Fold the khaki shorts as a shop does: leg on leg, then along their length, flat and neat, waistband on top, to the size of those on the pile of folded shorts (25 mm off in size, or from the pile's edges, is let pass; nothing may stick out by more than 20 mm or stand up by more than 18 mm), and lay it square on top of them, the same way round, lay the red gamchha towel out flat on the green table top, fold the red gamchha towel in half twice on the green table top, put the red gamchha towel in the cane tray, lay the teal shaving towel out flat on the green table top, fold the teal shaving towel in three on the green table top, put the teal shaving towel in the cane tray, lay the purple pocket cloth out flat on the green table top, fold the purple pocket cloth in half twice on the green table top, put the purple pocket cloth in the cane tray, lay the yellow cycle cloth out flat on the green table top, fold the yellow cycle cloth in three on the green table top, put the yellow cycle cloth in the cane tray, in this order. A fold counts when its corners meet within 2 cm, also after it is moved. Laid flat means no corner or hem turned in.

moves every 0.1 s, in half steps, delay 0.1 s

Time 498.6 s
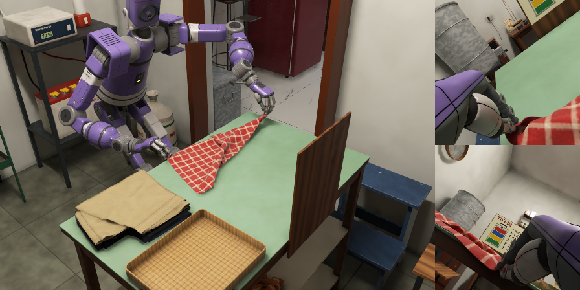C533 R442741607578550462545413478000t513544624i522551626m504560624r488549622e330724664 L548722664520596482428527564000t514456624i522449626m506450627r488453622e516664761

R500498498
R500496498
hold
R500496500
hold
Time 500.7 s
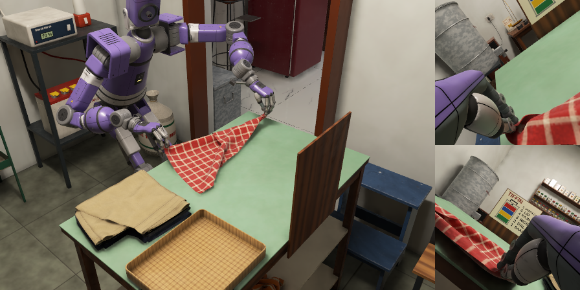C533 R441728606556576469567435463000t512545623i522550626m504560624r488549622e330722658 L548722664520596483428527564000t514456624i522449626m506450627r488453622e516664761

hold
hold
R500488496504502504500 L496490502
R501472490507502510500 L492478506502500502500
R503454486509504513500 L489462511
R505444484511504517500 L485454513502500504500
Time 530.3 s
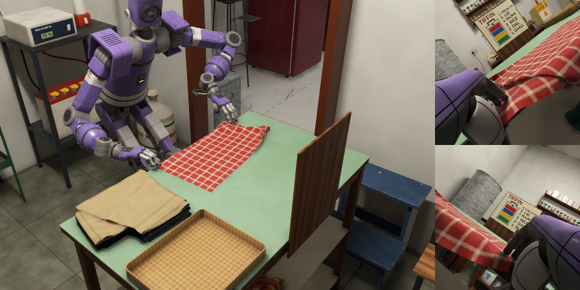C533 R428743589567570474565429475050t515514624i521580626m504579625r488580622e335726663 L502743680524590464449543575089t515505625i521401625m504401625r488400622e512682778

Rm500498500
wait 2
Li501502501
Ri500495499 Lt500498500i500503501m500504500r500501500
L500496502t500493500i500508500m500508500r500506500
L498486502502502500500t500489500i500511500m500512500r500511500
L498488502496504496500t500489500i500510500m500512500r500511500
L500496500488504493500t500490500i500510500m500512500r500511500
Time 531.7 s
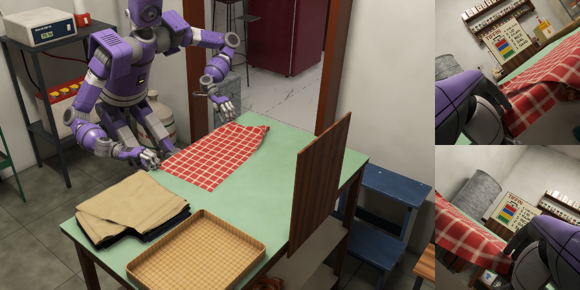C533 R428743589567570474565429475050t515514624i521579625m504579625r488580622e335725663 L502741680530581450459559570048t515485625i521422626m504422625r488422622e509685783

L502506498481506489500t500490499i500508499m500503500r500506500e496510500
L502506498481506489500t500498500i500501500m500501500r500500499
L504504498481506489500i500499500
L504506500481508491500t500503500m500499500
L506504500481508491500r500499500
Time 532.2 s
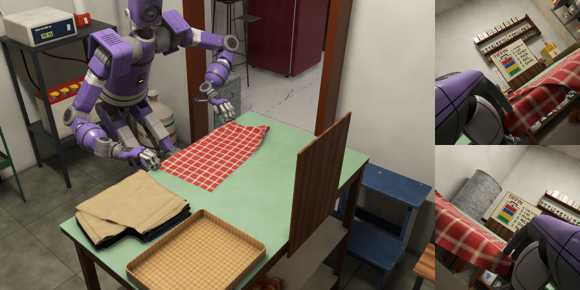C533 R428743589567570474565429475050t515514624i521579625m504579625r488580622e335725663 L503742680534568435468573561043t515482625i521425626m504424625r488423621e507689783

Rm501499500 L508504500481506491500
L508504500481506491500
L506504498483506491500
Ri500497500m500499500 L504502498488504493500
hold
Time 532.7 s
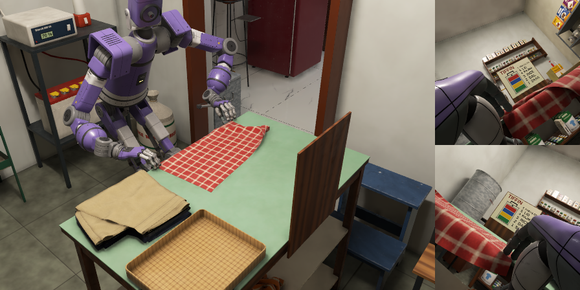C533 R428743589567570474565429475050t515514624i521579625m505579625r488580622e335725663 L505743679534554423478584550044t515483624i521424626m504424625r488423621e506692782

L502500500
hold
hold
L502502498t500502500i500498500m500498500r500498500
Rm499499500 L502504496t500506500i500494500m500494500r500494500
L506506494
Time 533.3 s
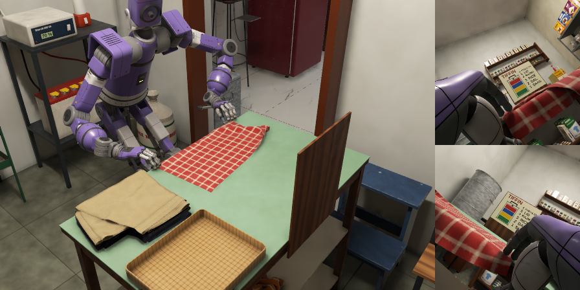C533 R428743589567570474565429475050t515514624i521579625m504580625r488580622e335725663 L505743679534553423479585549048t515485624i521422626m504422625r488421621e506692782

L508506492
L509504489
L509504489
Rm500499499 L508506492
L504510494
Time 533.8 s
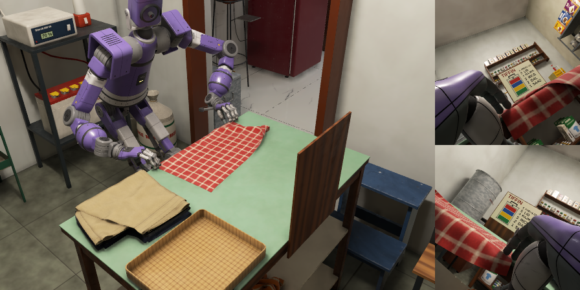C533 R428743589567570474565429475050t515514624i521579625m504580625r488580622e335725663 L507744676535553423479585549056t515488624i521418626m504418625r488417621e507693780

L500510498
L500508500
hold
Rm501499500
hold
Rm501499501 Li500502500m500502500
Rm500499501 Li500503500
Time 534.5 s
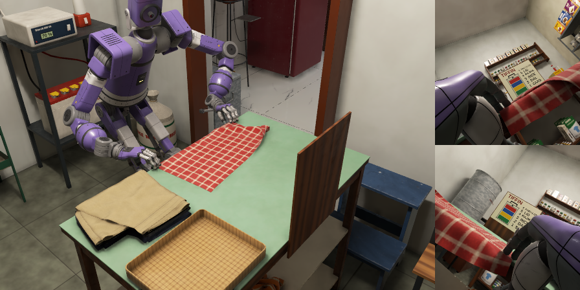C533 R428743589567570474565429475050t515514624i521579625m505579625r488580622e335725663 L507745676535553422479585548058t515489624i521416626m504416625r488417621e506694779

L502504498
L504504496i500503499m500503500
L506504494
L510504491i500503500
L513504491i500503500
L512504491
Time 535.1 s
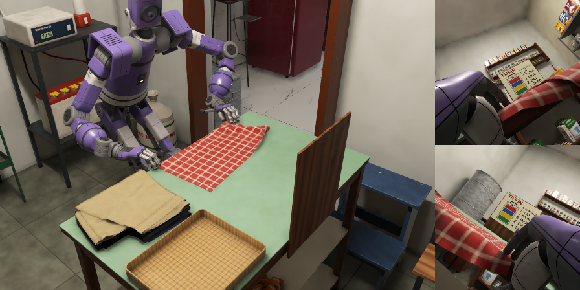C533 R428743589567570474565429475050t515514624i521579625m504580626r488580622e335725663 L509745675535553422479585548057t515489624i521417625m504417625r488417621e507694778

L510506493i500503500
L506506496
Ri500497499 Lm500503500e506496494
Rm499498499
hold
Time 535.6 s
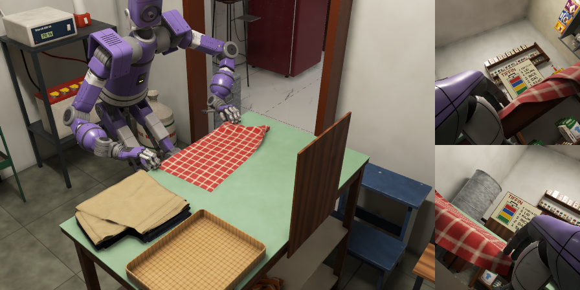C533 R428743589567570474565429475051t515514624i521579625m504580625r488580622e335726663 L510745674535552422479585548057t515489624i521417625m504417625r488417621e508694777

hold
Li499504501
Ri500497500
hold
Rm500498500 Li500504500
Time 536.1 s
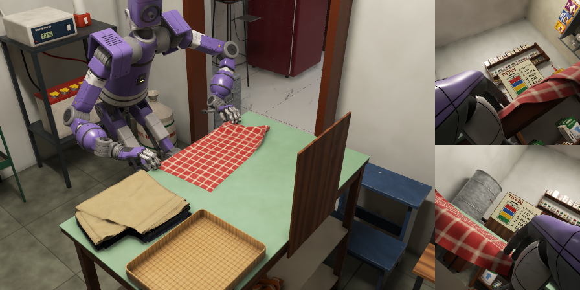C533 R428743589566570474565429475050t515514624i521579625m503579625r488580622e335725663 L510745674535552422479585548057t515489624i521417626m504417625r488417621e508694777

Ri500497500
Ri500496501 L500504500
Rm501498501 L500500500m500503499
L498496500i500504499
L494494500i500504499
Ri499497500m500499500 L490494501
L490496501i500501500m500498501
L492498500i500498500
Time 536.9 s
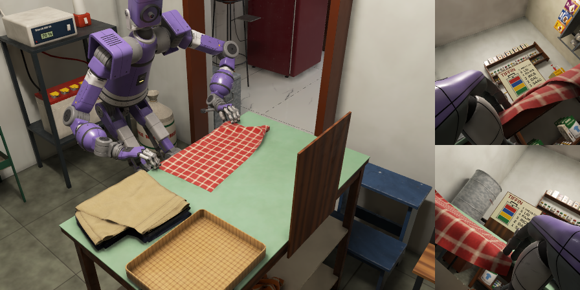C533 R428743589567570474565429475050t515514624i521579626m504579626r488580622e334725663 L508744674534553423479585549053t515489624i521421625m504420624r488417621e507693778

Rm500499499 Li500497500
hold
Ri500497499
hold
L500500500t500498500i500502501m500502500r500502500
L498500502t500495500i500505501m500505500r500505500
L496498502t500495500i500505500m500505500
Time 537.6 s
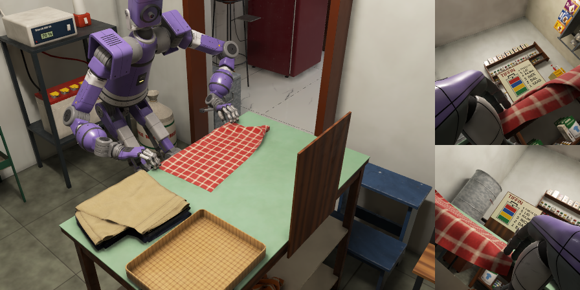C533 R428743589567570474565429475050t515514624i521579625m504579625r488580622e335725663 L508744674534553423479585549054t515488624i521419625m504419626r488418621e507693778

L496498502t500495500i500505500m500505500r500505500
Ri501497500 L496498504t500496500i500506500m500505500r500505500
L496498504t500496500m500505500r500505500
L496498504t500496500i500506500m500505500r500505500
Rm500499501 L496498502t500496500i500507500m500506500r500505500
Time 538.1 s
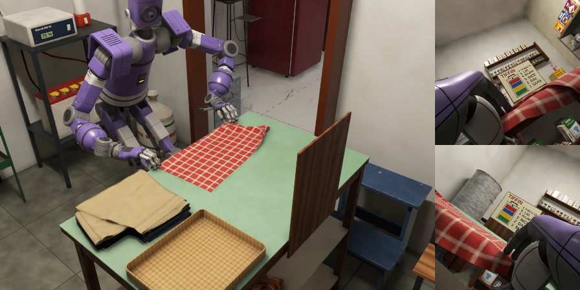C533 R428743589566570474565429475051t515514624i521580625m504579625r488580622e335725663 L507743675535553423479585549040t515481624i521427626m504427626r488426621e507693779

L496498502t500496500i500507500m500506500r500505500
Ri500496500 L496498502t500496500i500508499m500506499r500504500
L496500504t500496500i500509499m500506499r500504500
L496500504t500495500i500509499m500506499r500504500
L496500504t500495500i500503499m500506500r500504500
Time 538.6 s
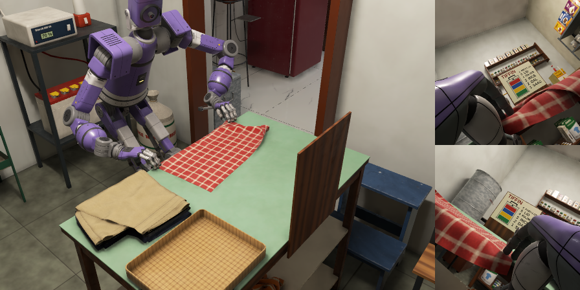C533 R428743589566570474565429475051t515514624i521579625m504580626r488580622e335725663 L506742676535553422479585548028t515476624i521433626m504433626r488433621e507693780

L498500502t500495500r500504500
Ri499496500m500498499 L498500502t500495500m500506500r500504500
L498498502t500495500m500502499r500504500
L498498504t500495500r500504500
L500496504t499495500i500499500r500505500
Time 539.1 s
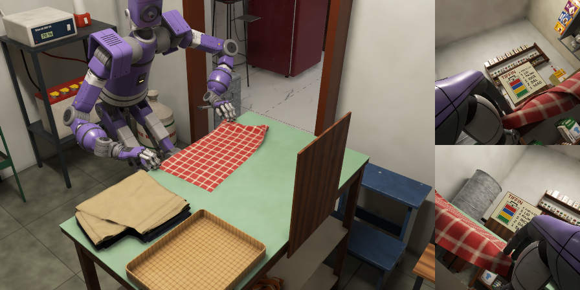C533 R428743589566570474565429475050t515514624i521579625m504579625r488580622e335725663 L505741677535553423479585549018t516468625i521435625m504436626r488439621e507692781

L500496502t499495500r500505500
Rm500499500 L500494500t500495500r500505500
L498494500t500495500r500505500
L498494502t500495500r500505500
L500494502t500495500r500505500
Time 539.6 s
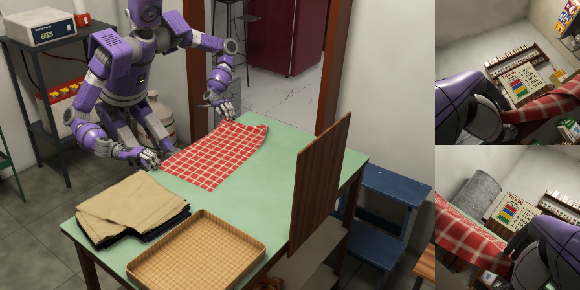C533 R428743589567570474565429475050t515514624i521579625m504579625r488580622e335725663 L505740677534553423478585549011t515461625i521434625m504437625r488446622e507691782

L500496500t500494500r500505500
Lt500495500r500505500
Ri500497500 Lt500496500r500503500
Lt501494497i500504499m500503499r500490500
Lt501493497i500506499m500505499r500491499
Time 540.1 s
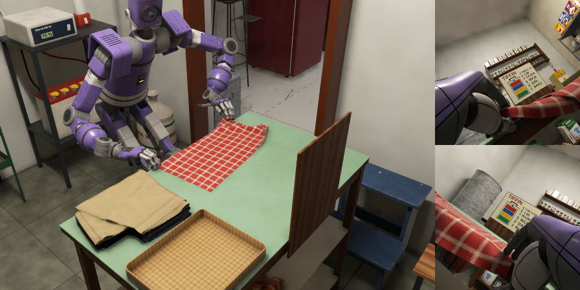C533 R428743589567570474565429475050t515514624i521579626m504579625r488580622e335725663 L505739678535553423479585549004t515454625i521434625m504437625r487452622e507691782

Lt500493497
Lt500493498r500498500
Lt501491497i500505499m500503499r500501500
Lt501490497i500506499
Ri501496499 Lt501490496i500507498m500504499
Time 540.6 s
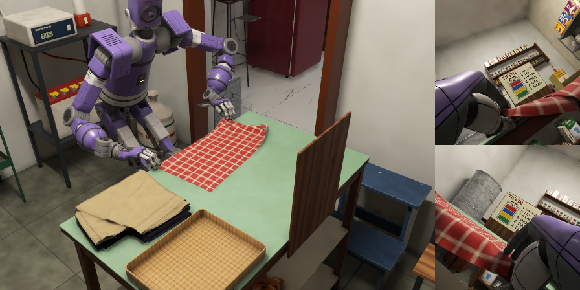C533 R428743589567570474565429475050t515514624i521579626m504579625r488580622e335725663 L505739678534553423479585549000t516452624i521437625m504439625r487444621e507691782

Lt501488496
Lt501486494i499509497m500506498r500501500
Lt501485494i499510497
Ri500497500 Lt501484493r500502499
Lt502483493i500511497m501506498
R502502500 Lt502482492i500512496m501507497
R506496498 Lt502481492
R508492498500498498500i499497501m500499501 Lt502479491i500513496
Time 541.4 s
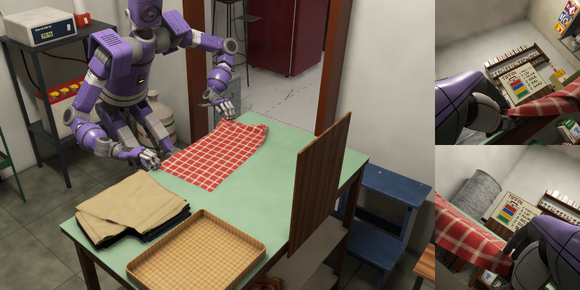C533 R429743589566570474566429475050t515514624i522578625m504579625r488580622e334725662 L505739678534553423479585549000t516452624i521436625m504440625r487446620e507691782

R506492498498498492500 Lt502478490i500514496m500508497
R504496500495498488500i499501500m500501500 Lt502477490
R504500500495498486500i500502499 Lt502476489i499516495r501501500
R504502498495498484500i500503499 Lt502475488m501509496
R504502498495498484500i500502500 Lt503474487i499517494m501510496
